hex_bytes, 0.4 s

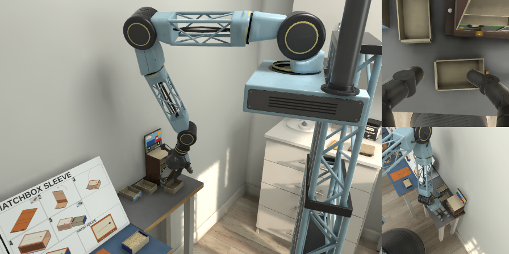R -87 809 1250, -28 94 19, 59 2 81, 62, tips 0 -44 176, 30 125 157, 0 42 178, -30 121 160. Camera 1653, 0 40 92, 100 -1 0

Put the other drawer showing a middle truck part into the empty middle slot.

7A987796080B7E57E796B800800800800800800800800800800800800
